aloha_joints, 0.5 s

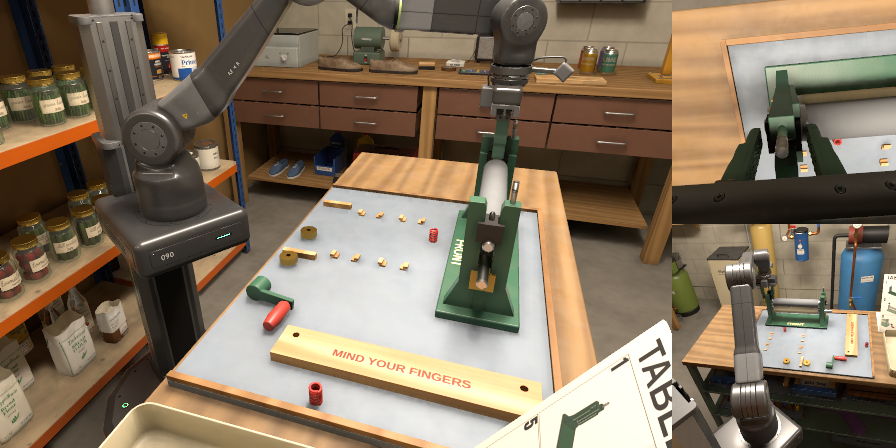R joints -47 55 39 0 86 -164, 570 460 179, 1 0 -100, 52 -85 0, 45. Torso joints 470. Base. Camera 1025 -314 468, -68 56 -47, 64 77 -1
[-0.829, 0.962, 0.673, -0.004, 1.501, -2.859, 0.41, 0.470, 0.000, 0.000, 0.000]

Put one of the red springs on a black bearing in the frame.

[-0.828, 0.951, 0.649, -0.003, 1.535, -2.860, 0.41, 0.470, 0.000, 0.000, 0.000]
